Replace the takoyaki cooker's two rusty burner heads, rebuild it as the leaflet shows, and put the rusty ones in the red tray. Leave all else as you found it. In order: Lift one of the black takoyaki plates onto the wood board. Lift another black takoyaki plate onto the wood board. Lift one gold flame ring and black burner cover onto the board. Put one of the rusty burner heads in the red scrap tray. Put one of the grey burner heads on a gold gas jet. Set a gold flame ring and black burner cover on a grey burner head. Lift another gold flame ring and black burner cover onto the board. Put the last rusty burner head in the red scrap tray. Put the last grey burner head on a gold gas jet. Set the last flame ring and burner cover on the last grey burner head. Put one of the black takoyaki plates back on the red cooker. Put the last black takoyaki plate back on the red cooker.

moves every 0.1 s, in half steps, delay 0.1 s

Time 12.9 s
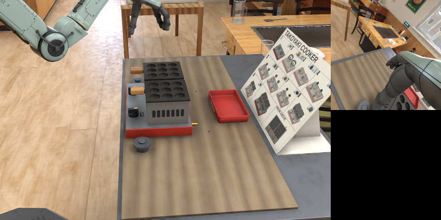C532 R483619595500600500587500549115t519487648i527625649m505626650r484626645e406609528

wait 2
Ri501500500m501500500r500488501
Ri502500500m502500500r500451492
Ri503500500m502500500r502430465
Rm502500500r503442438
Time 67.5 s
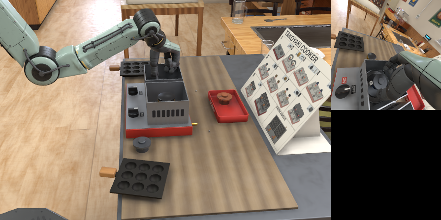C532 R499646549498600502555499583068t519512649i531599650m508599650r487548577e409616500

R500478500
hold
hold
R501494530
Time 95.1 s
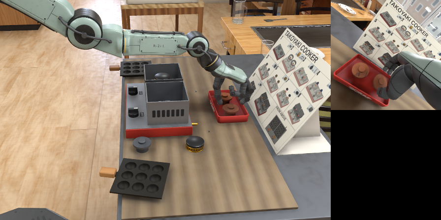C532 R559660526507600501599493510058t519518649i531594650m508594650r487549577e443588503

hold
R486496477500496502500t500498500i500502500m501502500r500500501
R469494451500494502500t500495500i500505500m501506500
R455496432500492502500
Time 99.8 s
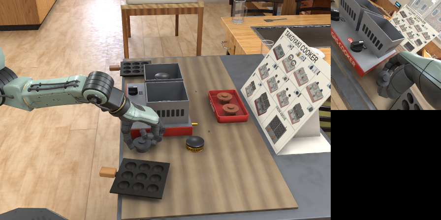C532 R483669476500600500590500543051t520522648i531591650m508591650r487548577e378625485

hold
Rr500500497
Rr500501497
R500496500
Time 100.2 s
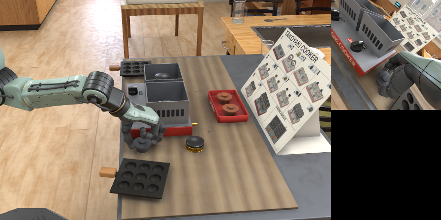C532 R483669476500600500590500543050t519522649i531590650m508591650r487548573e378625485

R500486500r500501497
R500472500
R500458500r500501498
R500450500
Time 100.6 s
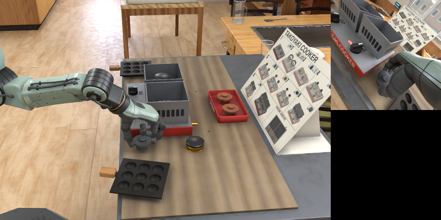C532 R483666476500600500590500543050t519522649i531590650m508591650r487550569e378625484

R500454500i498483497r500502499
R500462500
R500478500
hold
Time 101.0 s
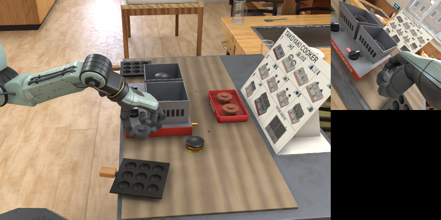C532 R483656476500600500590500543050t519522649i531590650m508591650r487552568e380625484

hold
R500474500
R500446500
R502434502
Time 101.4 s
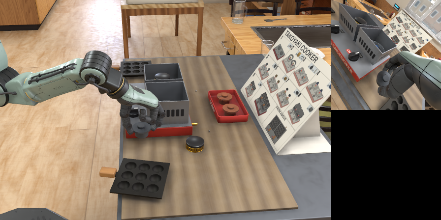C532 R483653476500600500590500543050t519522649i531590650m508591650r487552568e381625483

R503434506500498502500
R512434521500490500500
R522436540500480500500
R534450561500472502500
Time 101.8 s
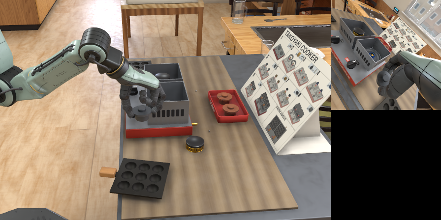C532 R484639478501600500589500546050t519522649i531590650m508591650r487552568e388623482

R541468574500468502500
R544490582500466500500
R544504584502464500500
R544510584502464500500
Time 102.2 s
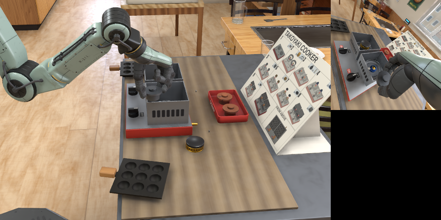C532 R493631493500600499575501566050t519522649i531590650m508591650r487552568e402619483

R542514578502468500500
R532522557502476498500
R519526534502484498500
R507518515
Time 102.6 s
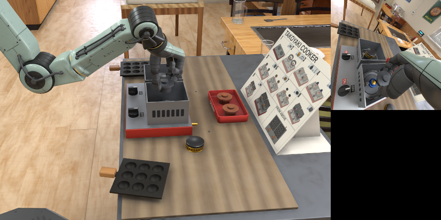C532 R502635510499600499558501582050t519522649i531590650m508591650r487552568e412615486

hold
R498502500
hold
R500500500
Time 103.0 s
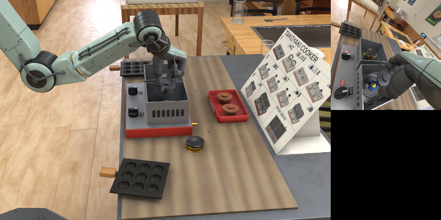C532 R503637512500600500555500584050t519522649i531590650m508591650r487552568e412615487

hold
hold
R498524500502500502500
R498548498502500504500
R498556498
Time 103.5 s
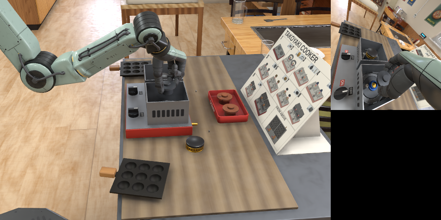C532 R503638512500600500555500583050t519522649i531590650m508591650r487552568e411615487

R498554500502500502500
R498544500
R500530500
R500516500
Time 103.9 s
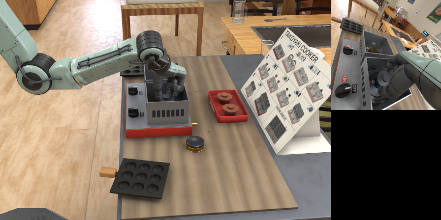C532 R502651512497600502555500583050t519522649i531590650m508591650r487552568e409616487

hold
hold
hold
R500504500t502516497i499491499m500491498
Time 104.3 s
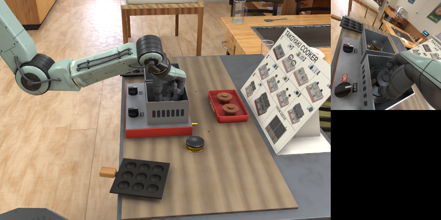C532 R502653512497600502555500583050t519522649i531590650m508591650r487552568e408617487

R500510500t501500500i500499500m500499500
Rt500499500i500501500m500501500
hold
Rt500501500i500501500m500501500
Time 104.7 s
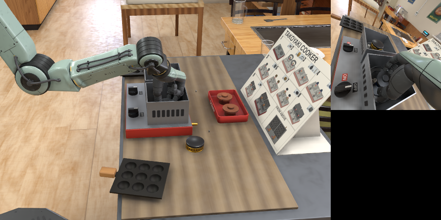C532 R502654512497600502555500583054t519519649i531592650m508592650r487552568e408617487

Rt499500500i500501500m500501500
Rt500496500i500505500m500505500r500500501
R500496500t500492500i500508500m500509500r500498505
R500484500t500493500i500506500m500506500r500497508
R500470500t500497500m500502500r500497508
R500450500r500499506
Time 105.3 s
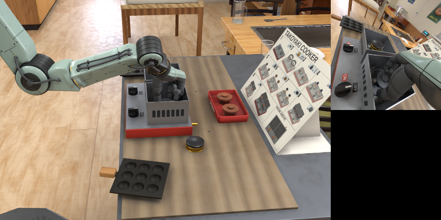C532 R502653512498600502555500583068t519513649i531599650m508600650r487550573e408617487

R500438500
R500442500t500501500r500500502
R500456500
R500476500
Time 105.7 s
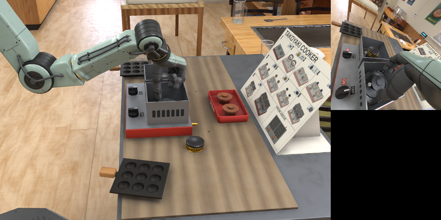C532 R502642511498600502555500583068t519512649i531599650m508599650r487549579e411615487

hold
hold
hold
R522500480498500500500
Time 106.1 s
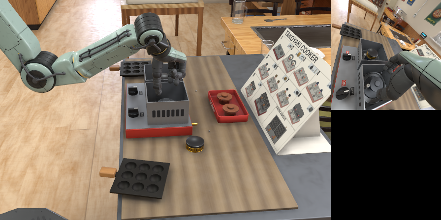C532 R502638511498600502555500583068t519513649i531599650m508599650r487548579e412614486

R548498459
R565498444500502498500
R572502433
R565510423
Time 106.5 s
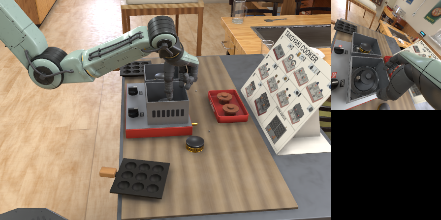C532 R511638504498600501555500583068t519513649i531599650m508599650r487548579e420610483

R553520419498502496500
R539536420
R523550427498502496500
R511562451
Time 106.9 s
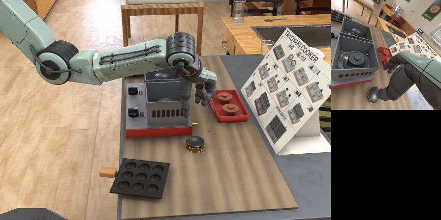C532 R524644484499600501556500583068t519513649i531599650m508599650r487548579e429602475

R505564473
R501558490
R498546498
R498528500
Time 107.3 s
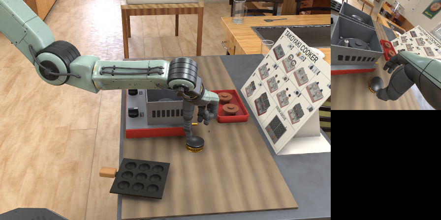C532 R525657479499600500557500582068t519513649i531599650m508599650r487548579e430601472

hold
hold
R500500502
hold
hold
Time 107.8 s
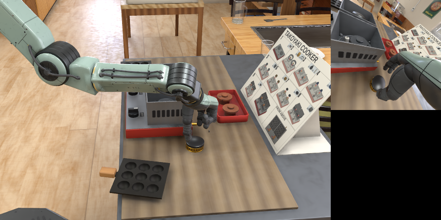C532 R525660479500600500557500582068t519513649i531599650m508599650r487548579e429601472

hold
R500516498
R500534498
R500540500
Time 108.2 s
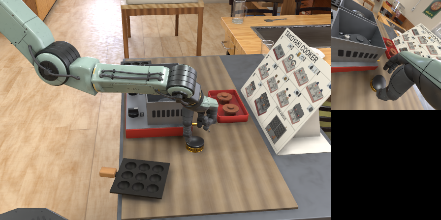C532 R525662479500600500557500582068t519513649i531599650m508599650r487548579e429601472

R500540500
R500536500
R500530500
R500516500
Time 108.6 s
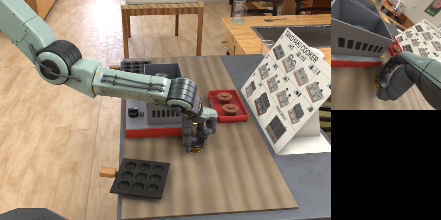C532 R525670479499600500557500582068t519513649i531599650m508599650r487548579e430600472

hold
hold
Rt500502500i500498500m500498500
Rt500505500i500495500m500495500
Rt500508500i500492500m500492500
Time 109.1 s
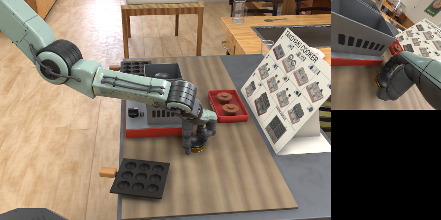C532 R525672479500600500557500582067t519513649i531599650m508599650r487548579e431600472

Rt500510500i500490500m500490500
Rt500506500i500489500m500489500
Rt500501500i499499500m500499500
Rt501513498i499495499m500496498r500500498
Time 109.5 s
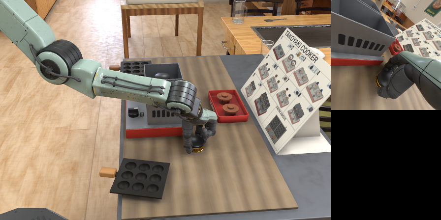C532 R525672479500600500557500582051t519519649i531589651m508589651r487548579e431600472

Rt502527494i498491497m500491496r500500496
Rt503532493i499486497m500487496
Rt503530493m500487496r500500496
Rt503532492i498482496m500483495r500500497
Rr500500497
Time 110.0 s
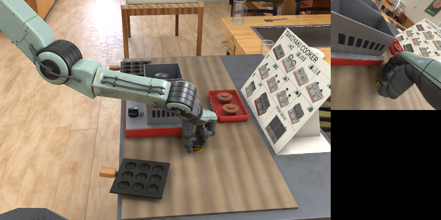C532 R525672479500600500557500582049t519522648i531590650m508590650r487548575e431600472

Rr500501497
R500496500
R500486500i498483497r500501497
R500472500
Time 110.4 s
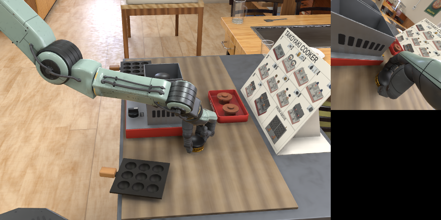C532 R525672479500600500557500582049t519522649i531589650m508589650r487549571e431600472

R500458500r500501498
R498450500
R498452500r499502499
R500462500
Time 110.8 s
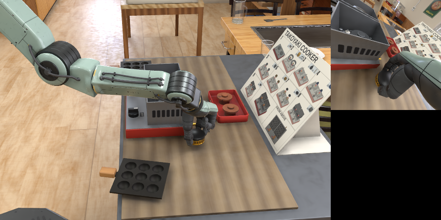C532 R525664479500600500557500582049t519522649i532589650m508589650r487550569e429601472

R500478500
hold
hold
hold
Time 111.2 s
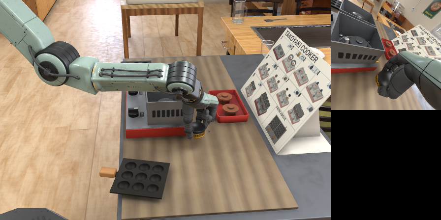C532 R525659479500600500557500582049t519522649i532589650m508589650r486552568e429601472

R500472500
R500448500
R500436502
R496434504
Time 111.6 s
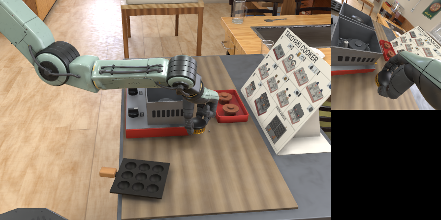C532 R526655479500600500557500582049t519522649i532589650m508589650r486552568e429601472

R488432517
R477434534
R463446554500498500500
R452460569
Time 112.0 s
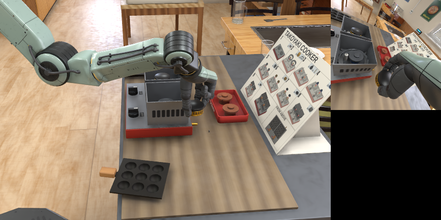C532 R523638483500600500557500582049t519522649i532589650m508589650r486552568e428602474

R445480578500498502500
R443496580
R443506580
R447510577502498502500
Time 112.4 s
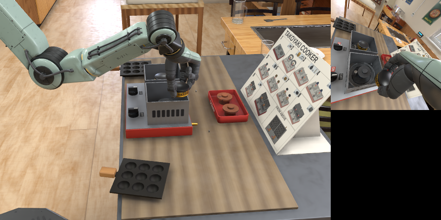C532 R513633497501600499556500583049t519522649i532589650m508589650r486552568e420610482

R463516556
R479522530
R491518513
hold
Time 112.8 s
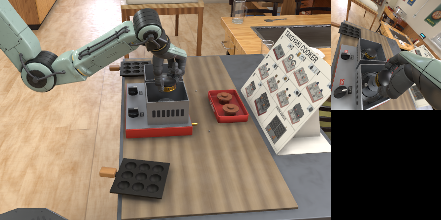C532 R502636511500600500555500583049t519522649i532589650m508589650r486552568e412615487

R500500500
hold
hold
R498518500
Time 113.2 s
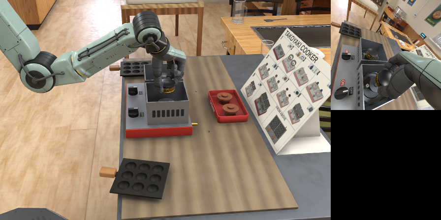C532 R502638512500600500555500583049t519522649i532589650m508589650r486552568e411615487

R498538500
R498544500
R500540500
R500530500
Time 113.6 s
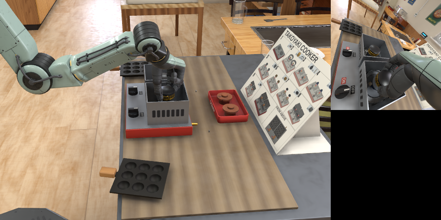C532 R502644512500600500555500583049t519522649i532589650m508589650r486552568e409616487

R500520500
R500510500
hold
hold
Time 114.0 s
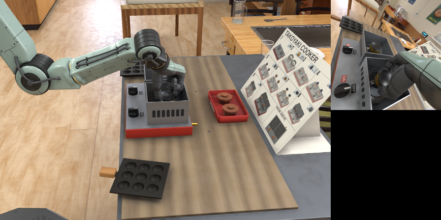C532 R502650512500600500555500583049t519522649i532589650m508589650r486552568e408617487

R498504500t502525495i498487498m500488497
R498508500t501508499i499496499m500496499
Rt500499500i500501500m500501500
hold
Ri500501500
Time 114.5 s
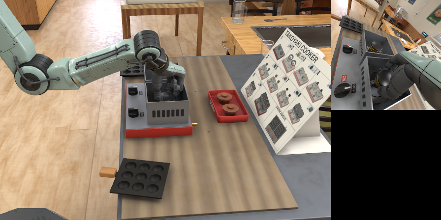C532 R502650512500600500555500583052t519520649i532591650m508591650r486552568e407617487

R500500500t500499500m500501500
Rt500498500i500503500m500503500
R500498500t500494500i499507500m500507500r500499503
R500488500t500493500i499508500m500509500r500499506
R500476500t500495500i499505500m500505500r500499506
R500462500t500498500r500499506
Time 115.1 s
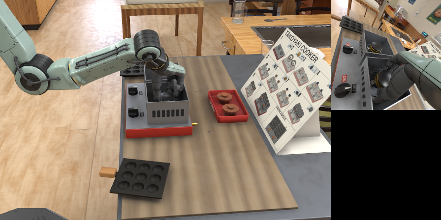C532 R502650512500600500555500583062t519516649i531596650m508596650r486551570e407617487

R500452500r501498505
R500456500r501498504
R500466500t500501500r500499503
R500482500
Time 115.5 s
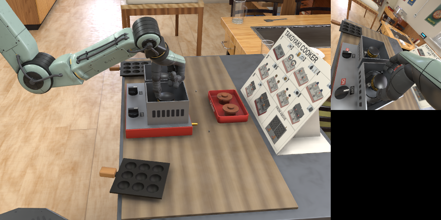C532 R502640512500600500555500583068t519512649i531599650m508600650r487549578e410616487

Rr500500501
R500500500
hold
R498500502t500502500i500498500m500498500
R487500509503508506500t500505500i500495500m500495500
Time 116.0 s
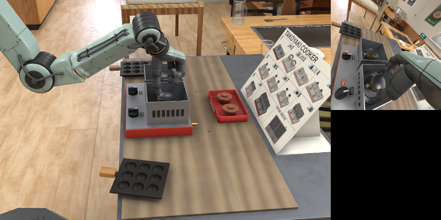C532 R502638512500600500555500583068t519513649i531599650m508600650r487548580e411615487

R471498517509514513500t500508500i500492500m500492500
R460496524514520519500t500510500i500490500m500490500
R454496528514524523500t500511500i500490500m500490500
R453498531514524523500t501506499i500496499m500497499r500500499
